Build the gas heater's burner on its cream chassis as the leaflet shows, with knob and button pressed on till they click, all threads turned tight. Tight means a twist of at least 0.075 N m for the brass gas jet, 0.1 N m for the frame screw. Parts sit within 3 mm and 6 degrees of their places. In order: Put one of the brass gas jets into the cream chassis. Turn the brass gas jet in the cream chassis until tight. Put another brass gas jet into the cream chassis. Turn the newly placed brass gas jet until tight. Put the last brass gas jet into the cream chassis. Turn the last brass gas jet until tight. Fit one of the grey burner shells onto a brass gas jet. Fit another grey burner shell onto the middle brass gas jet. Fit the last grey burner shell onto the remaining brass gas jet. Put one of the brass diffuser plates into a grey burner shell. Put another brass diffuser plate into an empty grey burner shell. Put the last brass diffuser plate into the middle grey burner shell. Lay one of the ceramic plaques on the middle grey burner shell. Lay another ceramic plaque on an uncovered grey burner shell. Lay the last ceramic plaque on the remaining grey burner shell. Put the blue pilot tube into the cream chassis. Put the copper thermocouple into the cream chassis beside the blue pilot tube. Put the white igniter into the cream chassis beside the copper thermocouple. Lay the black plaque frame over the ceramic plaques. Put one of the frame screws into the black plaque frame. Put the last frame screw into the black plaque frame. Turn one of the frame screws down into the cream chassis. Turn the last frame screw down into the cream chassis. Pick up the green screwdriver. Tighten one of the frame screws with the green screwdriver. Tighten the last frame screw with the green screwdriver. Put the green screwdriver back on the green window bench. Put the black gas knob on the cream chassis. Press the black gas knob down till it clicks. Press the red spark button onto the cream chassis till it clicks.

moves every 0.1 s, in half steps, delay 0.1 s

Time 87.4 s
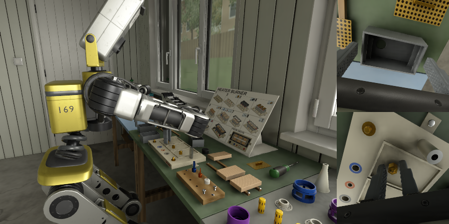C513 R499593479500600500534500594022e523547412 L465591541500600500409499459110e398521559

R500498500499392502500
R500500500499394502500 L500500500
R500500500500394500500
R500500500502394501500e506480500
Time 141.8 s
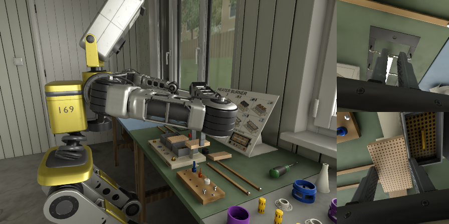C513 R528577441501600500458501591051e531530367 L516585549514599506458501591017e438517558

R452514548
R472522528
R489516513
hold
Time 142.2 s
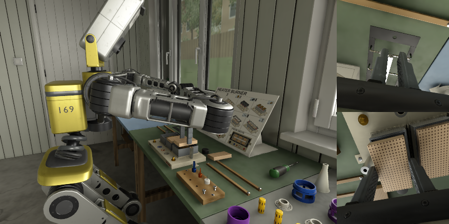C513 R519580450500600500458500591051e532533379 L516585549514599506458501591017e438517558

R500500500
hold
hold
R503502499496500494500
R503504499492500488500
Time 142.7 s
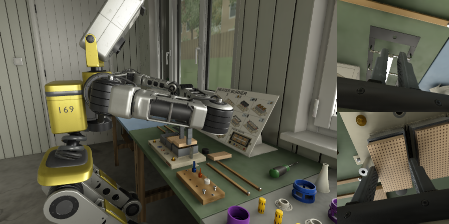C513 R519581450501600500458500591051e532533379 L516585549514599506458501591017e438517558

R500504500
R500506500497500497500
R497504501
R495502502
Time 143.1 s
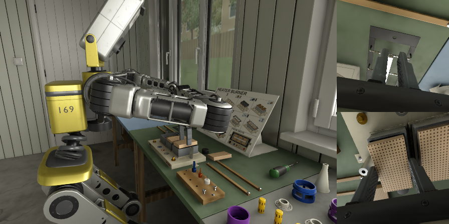C513 R519582450506600496458506591051e532533382 L516585549514599506458501591017e438517558

R497502501501500503500
R500506500504500506500
R503508499506500507500
R503508499506500507500
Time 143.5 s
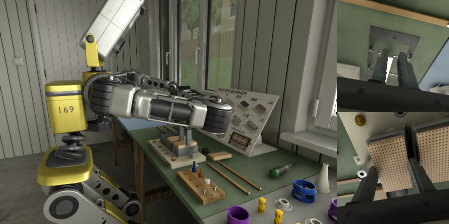C513 R518583450503600498458503591051e532534381 L516585549514599506458501591017e438517558

R503506499504500506500
hold
R500502500
hold
hold
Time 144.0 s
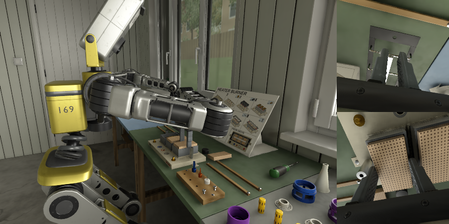C513 R519584450500600500458500591051e532535379 L516585549514599506458501591017e438517558

R500502500500500500510
R500502500500500500509
hold
hold
R500486500500498500500
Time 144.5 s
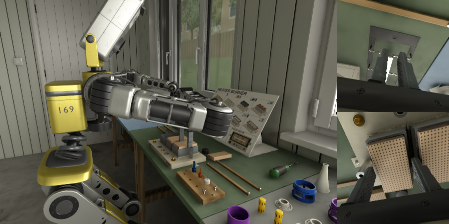C513 R519584450501600500458500591061e532535379 L516585549514599506458501591017e438517558

R500458500500494500500
R522450498500470500500
R558468494500436500500
R586492492499412502500
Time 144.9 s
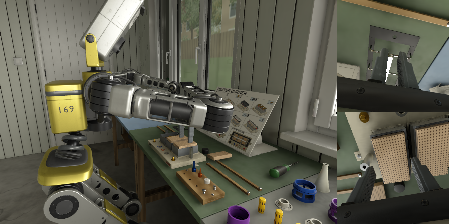C513 R520577450501600500450500586060e532532379 L516585549514599506458501591017e438517558

R595510491499404502500e501486487
R595522491500402500500
R593530491501400498500
R582538493501404498500
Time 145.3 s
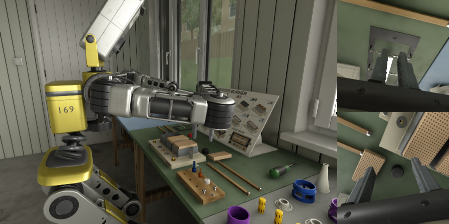C513 R539578448499600500407499537060e532529377 L516585549514599506458501591017e438517558

R569544494501414498500
R549546495501432498500
R527540497501454498500
R509528499498474499500
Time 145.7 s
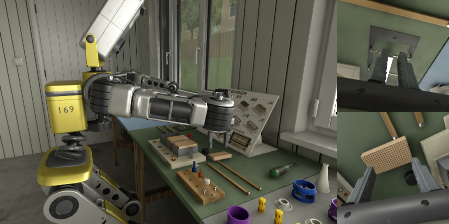C513 R554587447499600500403500476060e532532378 L516585549514599506458501591017e438517558

R502512501
hold
R500500500
hold
R500500500500500500540
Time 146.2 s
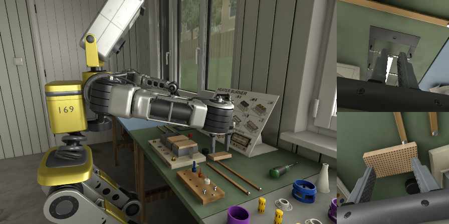C513 R556590447500600500406500465060e532533379 L516585549514599506458501591017e438517558

R500500500500500500540
R500500500500500500524
hold
R500504500
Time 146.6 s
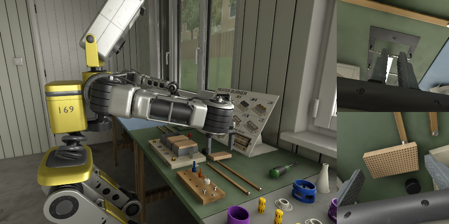C513 R556590447500600500406500465102e532533379 L516585549514599506458501591017e438517558

R500514500503500499500
R501524498
R501526498
R503518499
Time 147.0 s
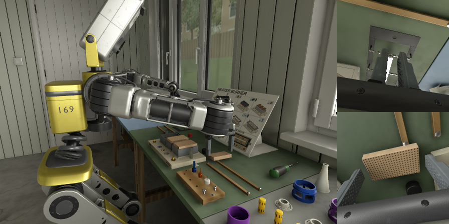C513 R556593447500600501406501465102e532534378 L516585549514599506458501591017e438517558

R502508501
hold
hold
hold
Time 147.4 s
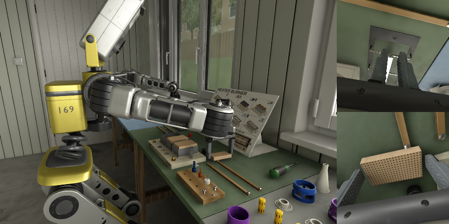C513 R556596447500600501406500465102e531536378 L516585549514599506458501591017e438517558

R500500500500500500484
hold
hold
hold
R499484502500500500495e503484499
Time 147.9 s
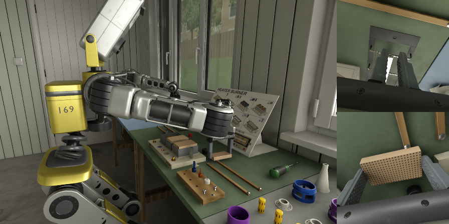C513 R556596447500600501406500465089e531536378 L516585549514599506458501591017e438517558

R497454503
R479430516504498501500
R449422534506496502500
R422430552506496502500
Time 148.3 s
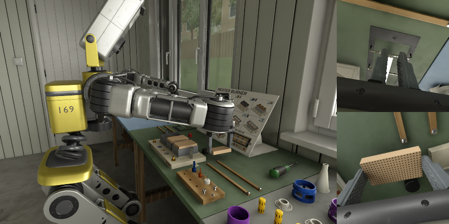C513 R554587448500600502406501465089e532531378 L516585549514599506458501591017e438517558

R407446563507496503500
R399464568507496505500
R396474570507496505500
R396482571507496503500e498494561
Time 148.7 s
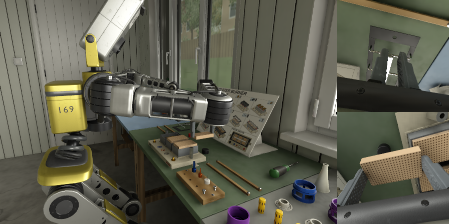C513 R535575460498600507408501462089e533528385 L516585549514599506458501591017e438517558

R396492571509496504500
R401504567507496505500
R410518562507496505500
R433530545506496502500
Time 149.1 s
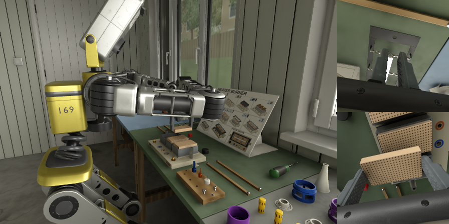C513 R513573475495599512409500459089e532529399 L516585549514599506458501591017e438517558

R463536524504498501500
R488530508
R499514502502500501500
R500504500
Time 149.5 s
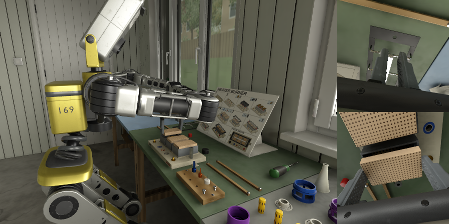C513 R504580481494599514409500458089e529533405 L516585549514599506458501591017e438517558

hold
hold
R500500500497500497500
R503500499493498491500
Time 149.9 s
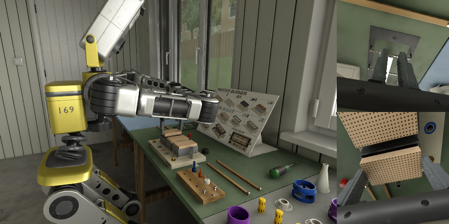C513 R504581481494599514409500458089e529534405 L516585549514599506458501591017e438517558

R503502499494498489500
R502506501
R497506501
R496504500
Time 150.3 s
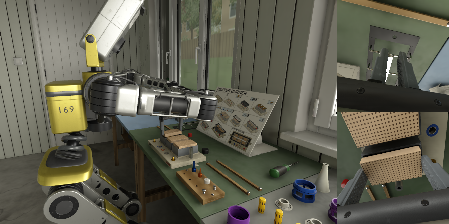C513 R504582481499599511410504457089e529533408 L516585549514599506458501591017e438517558

R496502500
R497504501502500505500
R500506500503500508500
R503508499506500507500
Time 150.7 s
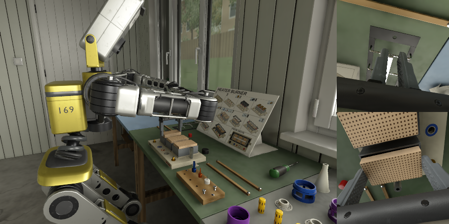C513 R503582482497599512410503457089e529533407 L516585549514599506458501591017e438517558

R503508499506500507500
R503506499
hold
hold
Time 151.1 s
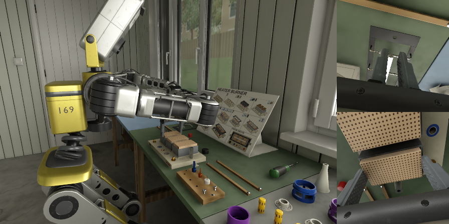C513 R504584481493599515410500457089e529535404 L516585549514599506458501591017e438517558

R500502500498502499513
hold
R498502499500500500500
R500500500
R500496500
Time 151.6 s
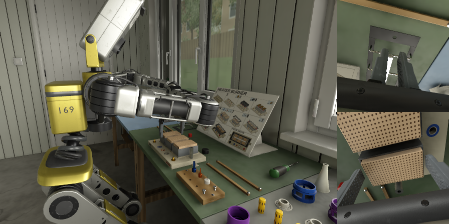C513 R504584481493599515409500458102e529535405 L516585549514599506458501591017e438517558

R500476500
R502452494500504500500
R512450462496528499500
R524464419494554500500e517474434
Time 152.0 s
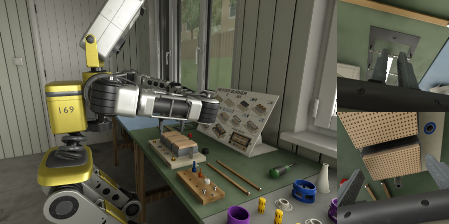C513 R504579481494599515409501459102e530533404 L516585549514599506458501591017e438517558

R532480394494568500500
R532492388492570499500
R532502388491570501500
R532506388492570503500
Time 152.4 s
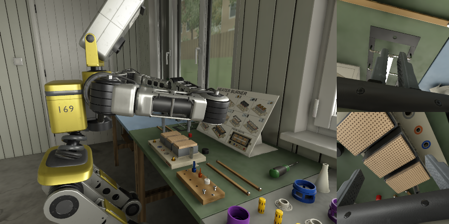C513 R510574461501599512400500502102e533530387 L516585549514599506458501591017e438516558

R531510385492572503500
R531512385492570503500
R530514387492570503500
R527518390493570506500
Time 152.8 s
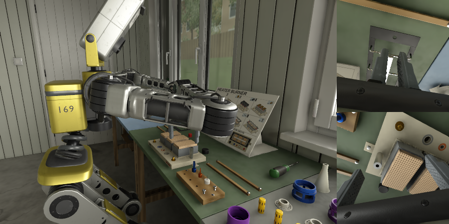C513 R517575437503600506414500552102e530530364 L516585549514599506458501591017e438516558

R524522402493564506500
R521526416496554505500
R515530444497538503500
R508528469497524501500
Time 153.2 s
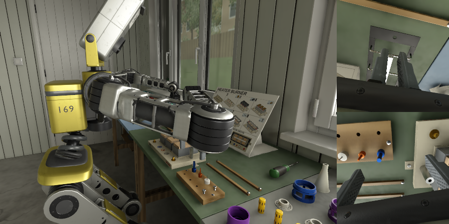C513 R523580416501600501447500585102e520530344 L516585549514599506458501591017e438516558

R504518491499512502500
hold
R500502500500500500500
R500500500
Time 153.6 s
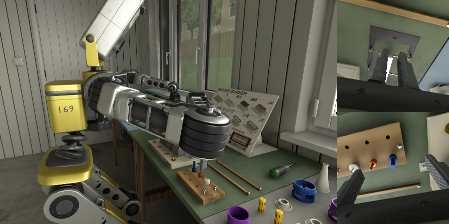C513 R524584412499600500458500591102e518531340 L516585549514599506458501591017e438516558

R500500500500500500460
R500500500500500500460
R500500500500500500460
R500500500500500500465
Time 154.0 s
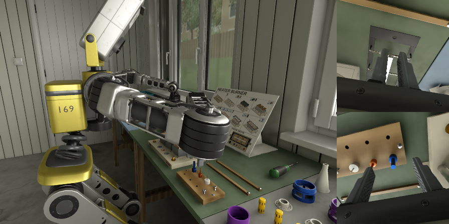C513 R524584412500600500458500591053e518531340 L516585549514599506458501591017e438516558

hold
hold
hold
R499510502
R499524502e502500505
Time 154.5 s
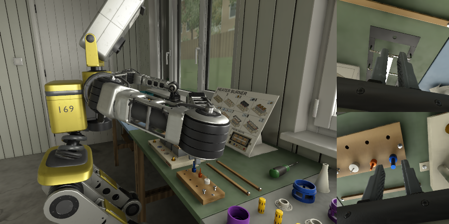C513 R524584412500600500458500591028e518531340 L516585549514599506458501591017e438516558

R500532500
R503530499499500497500
R501530498
R500528500
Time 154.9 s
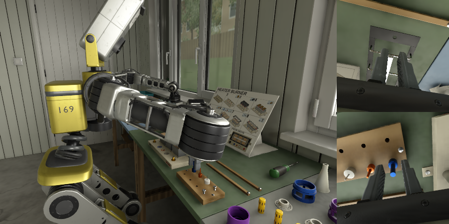C513 R524590412500600500458501591028e518532340 L516585549514599506458501591017e438517558

R500518500
hold
hold
R500500500500500500482
hold
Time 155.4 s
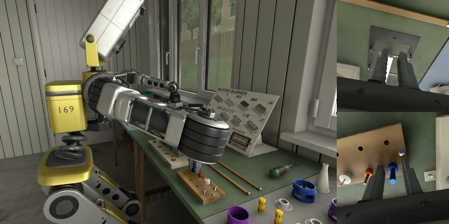C513 R524594412501600500458501591028e518533341 L516585549514599506458501591017e438517558

hold
hold
R500496500
R500476500500500500495
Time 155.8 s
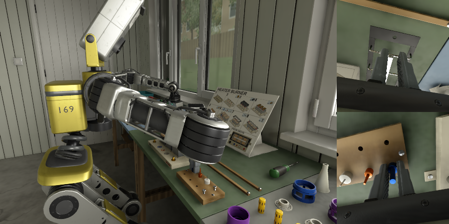C513 R524594412500600500458501591015e518533341 L516585549514599506458501591017e438517558

R497450503
R484434524
R470432551
R456446575
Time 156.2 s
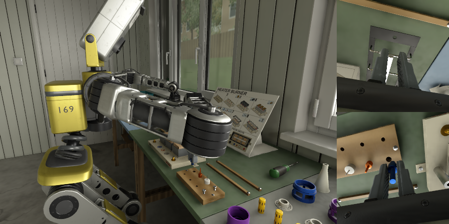C513 R521583415501600500458501591015e519531342 L516585549514599506458501591017e438517558

R446466591
R439484597e547502617
R439494599502500501500
R441502597
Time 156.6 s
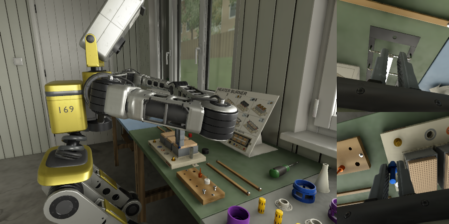C513 R510576435501600499458501591015e529531363 L516585549514599506458501591017e438517558

R441506597
R441514597
R442524596
R450536581
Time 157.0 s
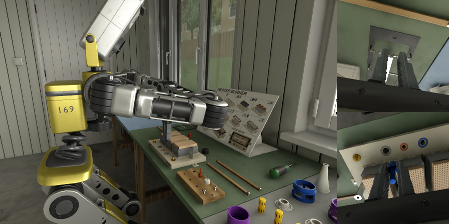C513 R497578455501600499458501591015e532533390 L516585549514599506458501591017e438517558

R461544564
R477544538
R492538516
R499524502
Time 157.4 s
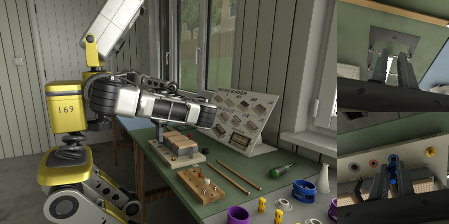C513 R490587467501600500458500591015e528538406 L516585549514599506458501591017e438517558

hold
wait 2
R500500500
R500502500
R500504500
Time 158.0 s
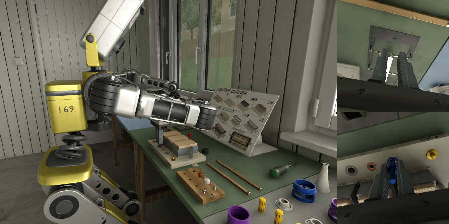C513 R490589467500600500458500591015e528540406 L516585549514599506458501591017e438517558

R500508500
R500512500
R500512500
R500512500
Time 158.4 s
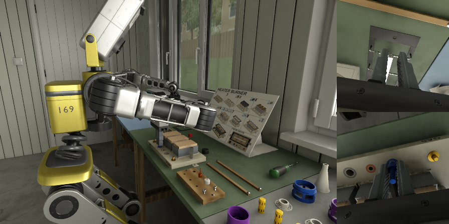C513 R490591467500600500458500591015e527541405 L516585549514599506458501591017e438517558

R500512500
R500510500
hold
hold
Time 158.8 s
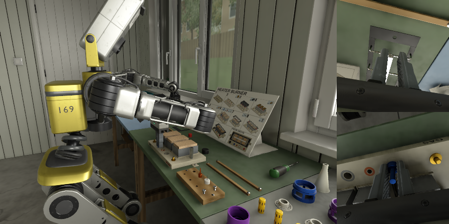C513 R490593467500600500458500591015e527542405 L516585549514599506458501591017e438517558

R500500500500500500512
hold
hold
hold
R500488500
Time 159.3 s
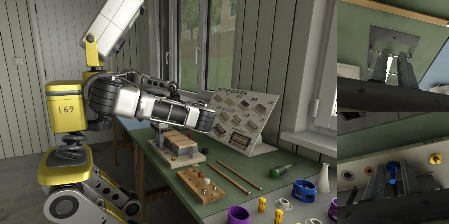C513 R490593467500600500458500591027e527542405 L516585549514599506458501591017e438517558

R500462500
R503432497e509462504
R506408490e513446499
R518412469e521428472
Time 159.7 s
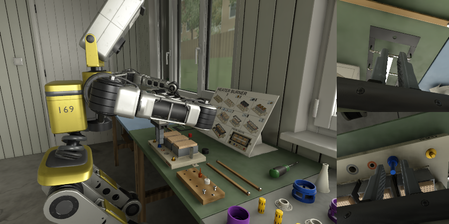C513 R490585467500600500458500591027e528538406 L516585549514599506458501591017e438517558

R538444433e526440426
R555474407
R560492399499500502500
R561502397
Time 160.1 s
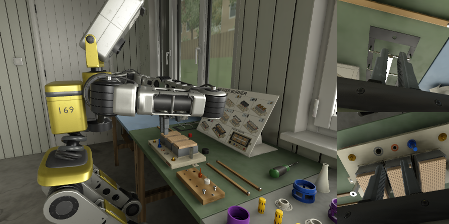C513 R497572454501600500458500591027e533527392 L516586549514599506458501591017e438517558

R559510396
R558512398
R560516399
R560520399
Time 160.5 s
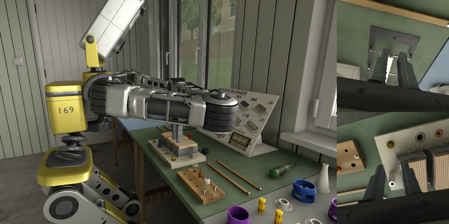C513 R510573432500600501458499591027e530528363 L516585549514599506458501591017e438517558

R558524398e439492391
R555530406
R548536418
R536540439
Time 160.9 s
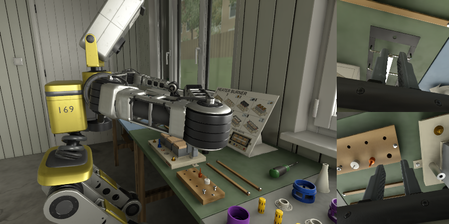C513 R523579411500600501458499591027e518527339 L516585549514599506458501591017e438517558

R518540469
R505532491
hold
R500504500
